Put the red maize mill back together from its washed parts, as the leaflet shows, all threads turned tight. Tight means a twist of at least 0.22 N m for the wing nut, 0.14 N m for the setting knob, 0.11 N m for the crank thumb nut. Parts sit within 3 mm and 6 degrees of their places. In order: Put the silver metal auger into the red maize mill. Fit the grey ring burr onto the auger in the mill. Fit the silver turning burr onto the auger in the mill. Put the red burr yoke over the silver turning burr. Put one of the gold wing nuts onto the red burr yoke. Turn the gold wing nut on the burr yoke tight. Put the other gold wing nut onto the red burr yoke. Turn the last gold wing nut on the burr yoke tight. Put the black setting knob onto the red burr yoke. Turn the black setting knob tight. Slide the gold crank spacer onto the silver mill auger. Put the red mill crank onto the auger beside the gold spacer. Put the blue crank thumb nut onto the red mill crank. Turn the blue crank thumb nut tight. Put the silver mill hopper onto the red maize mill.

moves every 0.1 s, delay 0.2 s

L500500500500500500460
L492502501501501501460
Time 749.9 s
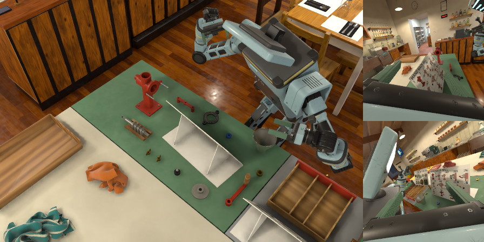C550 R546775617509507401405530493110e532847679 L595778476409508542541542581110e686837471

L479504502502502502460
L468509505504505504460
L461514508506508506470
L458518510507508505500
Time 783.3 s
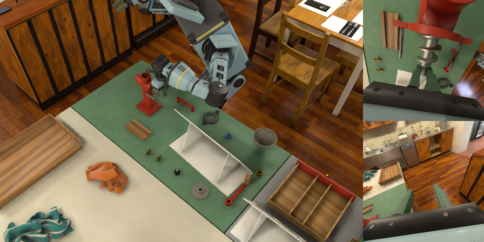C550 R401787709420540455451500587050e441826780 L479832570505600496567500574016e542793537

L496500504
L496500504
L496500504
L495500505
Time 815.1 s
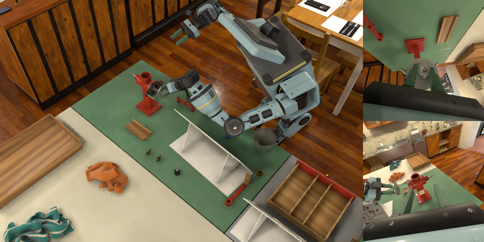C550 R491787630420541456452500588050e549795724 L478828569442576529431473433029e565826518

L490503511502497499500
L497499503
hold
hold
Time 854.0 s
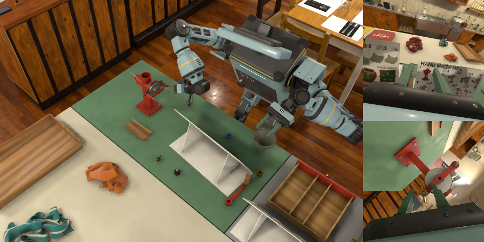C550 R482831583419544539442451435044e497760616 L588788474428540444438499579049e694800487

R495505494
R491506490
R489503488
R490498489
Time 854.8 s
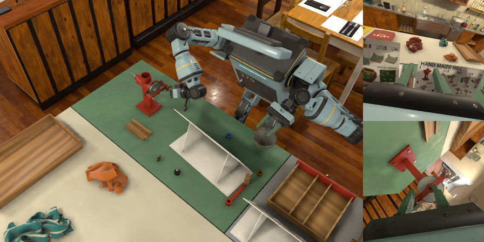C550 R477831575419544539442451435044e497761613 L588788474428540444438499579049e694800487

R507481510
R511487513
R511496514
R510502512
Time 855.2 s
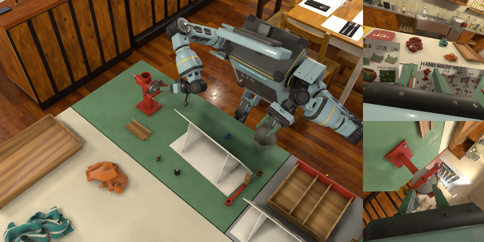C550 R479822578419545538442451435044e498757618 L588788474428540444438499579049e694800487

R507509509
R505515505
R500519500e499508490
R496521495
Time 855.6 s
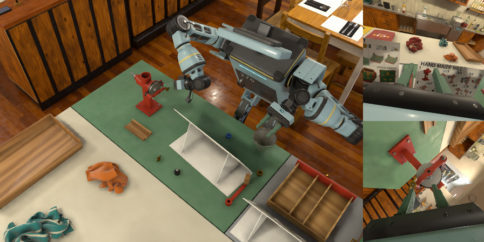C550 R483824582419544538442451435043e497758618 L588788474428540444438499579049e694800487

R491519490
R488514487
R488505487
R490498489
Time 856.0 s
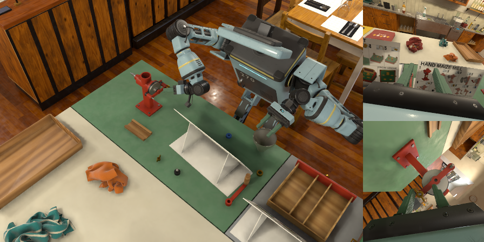C550 R480832580419544539442451435044e497762614 L588788474428540444438499579049e694800488

R493491491
R496485495
R500481500
R504479506
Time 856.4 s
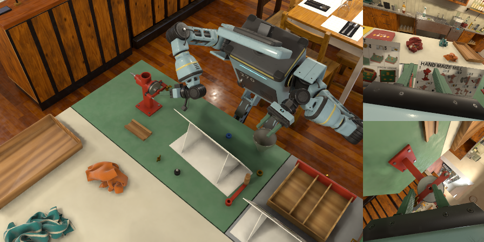C550 R477831575419545539442451435044e497761613 L588788474428540444438499579049e694800488

R508481511
R511487514
R511496513
R509502511
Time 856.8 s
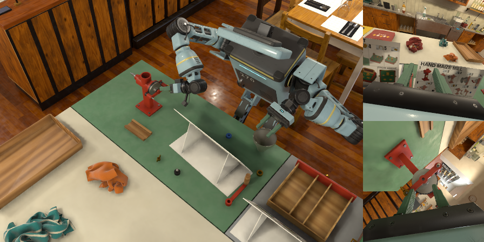C550 R479822578419545538442451435044e498756618 L588788474428540444438499579049e694800488

R507509509
R505515505e499505495
R500519501e499508491
R496521495
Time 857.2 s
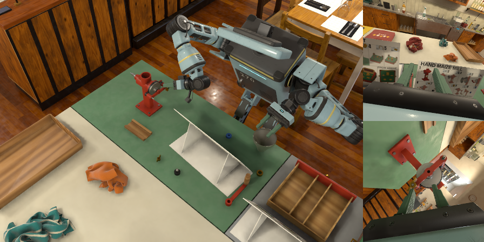C550 R482824582419544538442451435043e497757618 L588788474428540444438499579049e694800488

R491519490
R488514487
R488505487
R490497489
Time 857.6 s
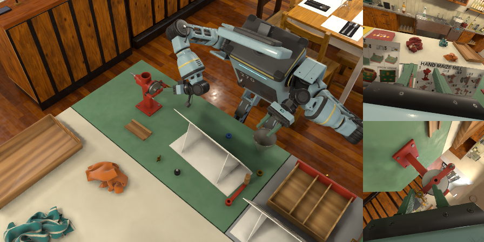C550 R480832580419544539442452435044e497762614 L588788474428540444438499579049e694800488

R493491491
R496485495
R500481500
R504479506
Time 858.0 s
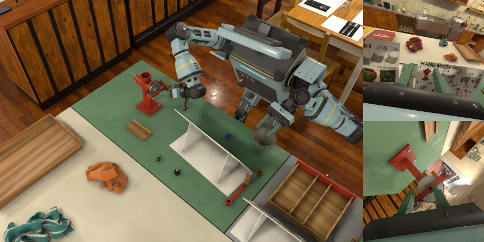C550 R477831576419545539442451435044e497761614 L588788474428540444438499579049e694800488

R508481511
R510487514
R511496513
R510502511
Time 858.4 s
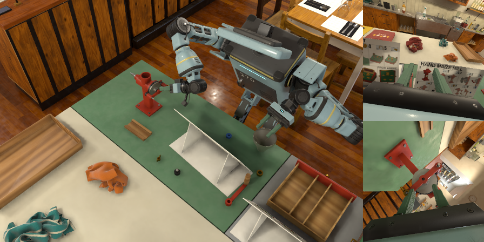C550 R479822579419544538442451435044e498756619 L588788474428540444438499579049e694800488

R508509508
R505515505e499505495
R500519500e499508491
R495521495e498511489
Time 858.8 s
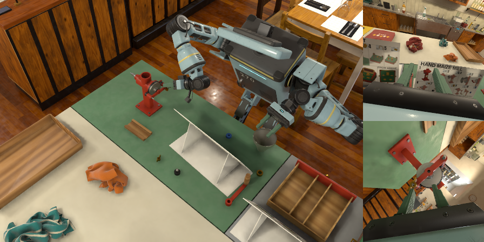C550 R482824583419544538442451435043e497757618 L588788474428540444438499579049e694800488

R491518490
R488513487
R488505487
R490498489
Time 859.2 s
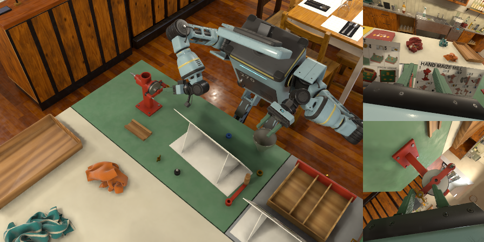C550 R480832580419544539442452435044e497762614 L588788474428540444438499579049e694800487

R493491491
R495485495
R499481500
R504479506
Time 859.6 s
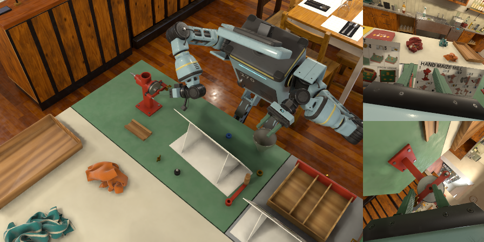C550 R477831576419545539442451435045e497761614 L588788474428540444438499579049e694800488

R508481511
R511487514
R511496513
R510502511
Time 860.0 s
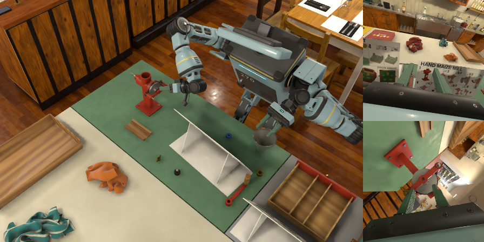C550 R479822579419545538442451435044e498756619 L588788474428540444438499579049e694800488

R507508508
R505515505
R502515503
hold
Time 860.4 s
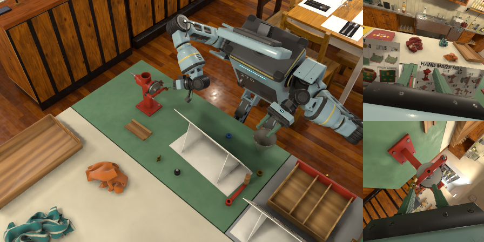C550 R482824583419544538442451435043e497757619 L588788474428540444438499579049e694800488

hold
hold
R499503499
R498505498
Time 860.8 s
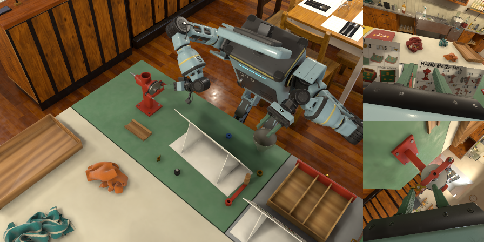C550 R483827583419544539442451435044e497758618 L588788474428540444438499579049e694800488

R497506497
R497505497
R498505497
R498505497
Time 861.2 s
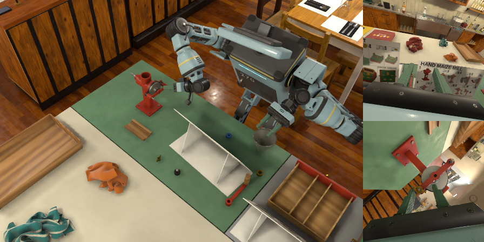C550 R482829583419544539442452435044e496759617 L588788474428540444438499579049e694800488

R498505497
R498506498
R498506498
R498504497e502500496
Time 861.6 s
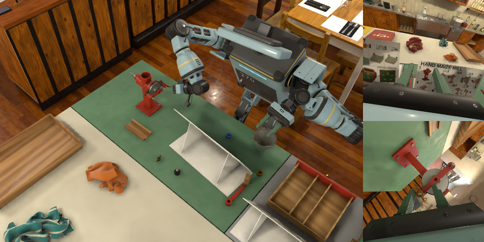C550 R481831582419544539442451435044e496761616 L588788474428540444438499579049e694800488

R497502496
R496501496
R496502496
R496502496
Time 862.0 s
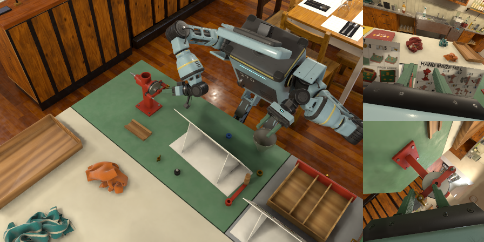C550 R480832580419544539442451435044e497761614 L588788474428540444438499579049e694800487

R496502495
R496502495
R497502496
R496500495
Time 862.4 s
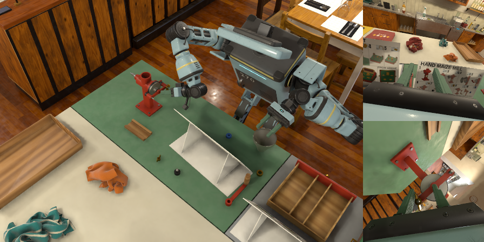C550 R478833579419544539442451435045e497762613 L588788474428540444438499579049e694800487

R495498494
R500501500500500500500
hold
hold
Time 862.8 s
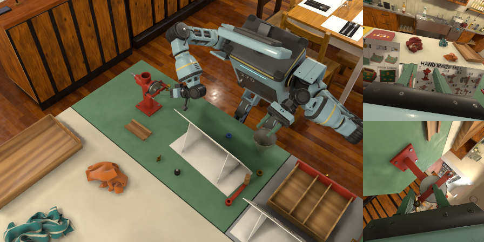C550 R478833578420545539441452435046e497763613 L588787474428540444438500579049e694800488

hold
hold
hold
R498498498499499500500
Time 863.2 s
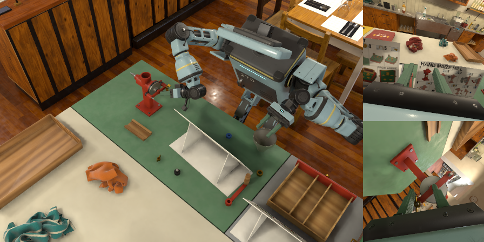C550 R478834578420545539442452435044e497763613 L588788474428540444438499579049e694800487

R496496496
R494494495
R493493495
R494494496500499501500
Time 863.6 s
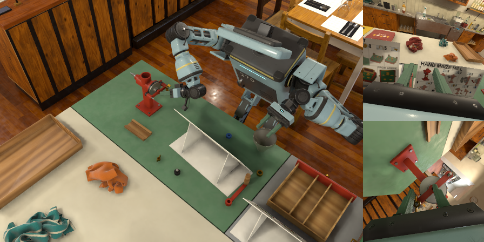C550 R478833578420545538441452435047e497762614 L588788474428540444438499579049e694800488

hold
R495495497500499502506
hold
hold
hold
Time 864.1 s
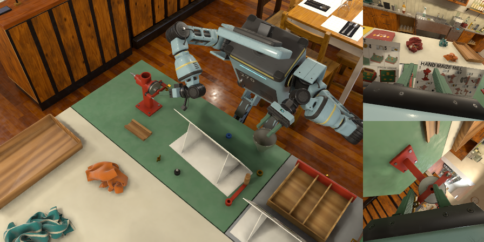C550 R477833577420546539441451436048e496762614 L588787474428540444438499579049e694800487

hold
R493494496
R493493495
R493493495
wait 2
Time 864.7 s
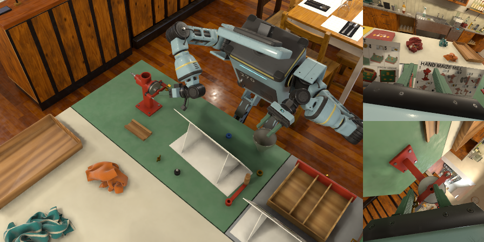C550 R477833577420546539441451436050e496762614 L588787474428540444438499579049e694800487

hold
R499498499
R505503500499498501500
R512503494494499497500
R517502487487501493500
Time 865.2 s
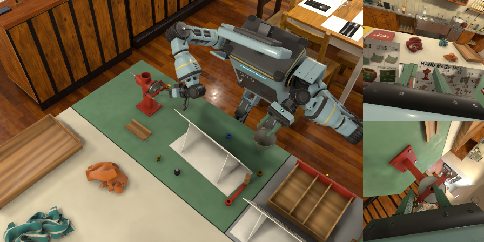C550 R477833577419545538442450436045e496762614 L588787474428540444438500579049e694800488

R515497485478502488500
R510492487471503484500
R505486488469505482500
R503481487469505481500e483510551
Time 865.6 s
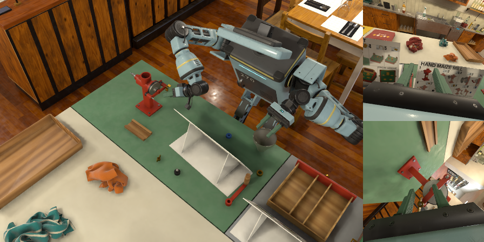C550 R484833572427564525434444450044e493762623 L588788474428540444438499579049e694800487

R500476486470506481500e484515551
R496475485471507482497e490513542
R489481479473507482500
R481489473475506483500
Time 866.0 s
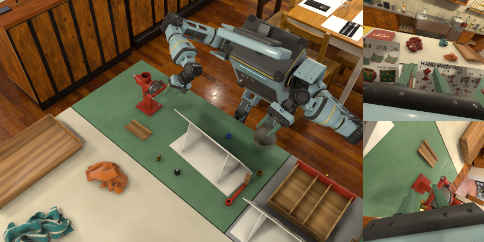C550 R484823566450587495415450483044e487766643 L588788474428540444438499579049e694800488

R473500467476507483500
R468509463477507483500
R465517462479507485500e493523495
R464522461481506487500e494522488
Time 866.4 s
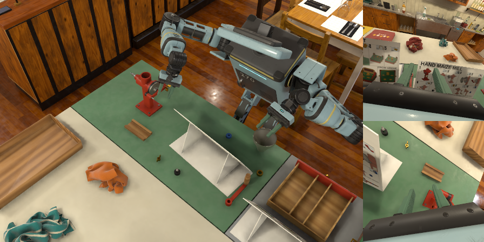C550 R475820553472590466404473509041e484776649 L588788474428540444438499579049e694800488

R469526458484505490500e495522478
R475529456487504493500e497520471
R486530454490503496500
R496531453492503498500
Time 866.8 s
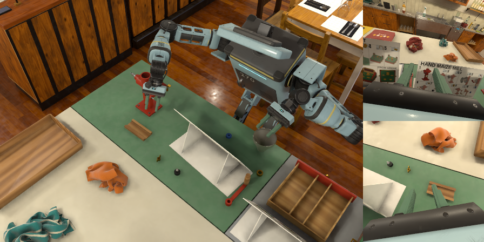C550 R460830536484582445403495522041e482785640 L588788474428540444438500579049e694800487

R509532453493503499500
R519532454494502500500
R525532456495501502500
R527534458496501503500
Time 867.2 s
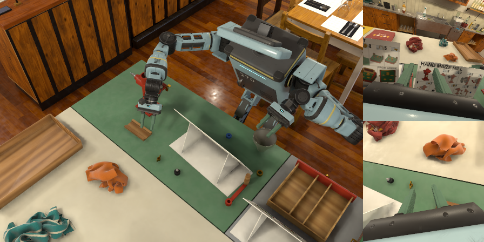C550 R460843516484575436404502527041e484793624 L588788474428540444438500579049e694800487

R524535464497501503500
R519536472497501502500
R511534484e509517481
R505530495e506511490
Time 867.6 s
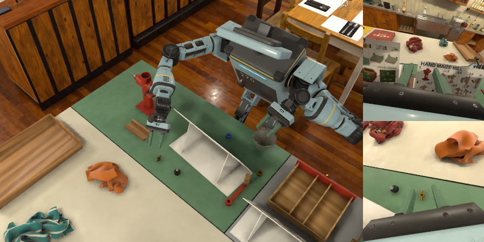C550 R470857499481571432404501529041e489801610 L588788474428540444438499579049e694800487

R502517500e502508496
R501506500e501503499
hold
hold
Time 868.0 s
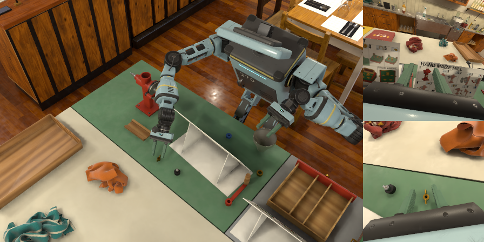C550 R472868497480570432404501529041e490804607 L588788474428540444438499579049e694800487

hold
Re501493498
Re502488496
Re502488495
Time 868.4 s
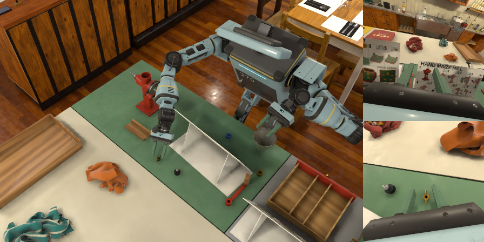C550 R472868497480570432404501529041e490803607 L588788474428540444438499579049e694800488

Re503486495
hold
hold
hold
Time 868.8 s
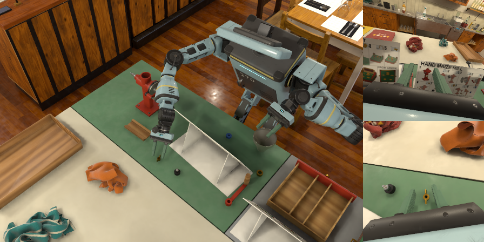C550 R472867497480570432404501529041e491798605 L588788474428540444438499579049e694800487

hold
hold
Re503491495
Re505486491
Re506485491
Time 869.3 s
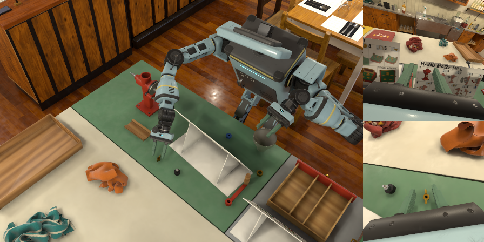C550 R472868497480570432404501529041e492796604 L588788474428540444438499579049e694800487

Re507485491
Re509483489
R500501501e510484488
Re510486489
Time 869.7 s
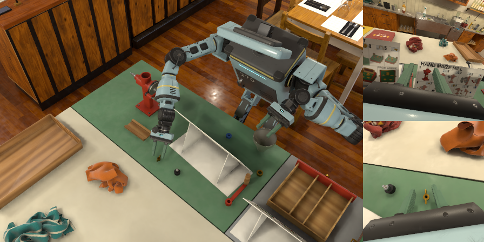C550 R472867497480570431404501528041e495789600 L588788474428540444438499579049e694800487

hold
R499499500e504495496
Re503497496
hold
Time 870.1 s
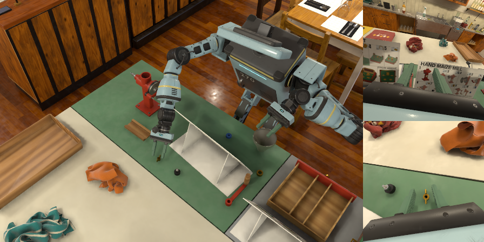C550 R472868497480570432404501529041e498785597 L588788474428540444438499579049e694800488

hold
hold
R500487500500496503500e493499510
R499477499499492506500e487501517
